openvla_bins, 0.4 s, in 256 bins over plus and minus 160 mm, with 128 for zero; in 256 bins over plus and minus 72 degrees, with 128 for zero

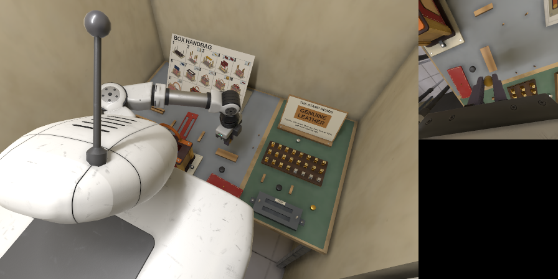R 78 1 1020, 5 54 84, 57 -70 42, 19. Base. Camera 1007, -4 -54 -84

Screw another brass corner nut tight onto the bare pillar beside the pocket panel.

47 123 118 127 109 97 0 128 128 128
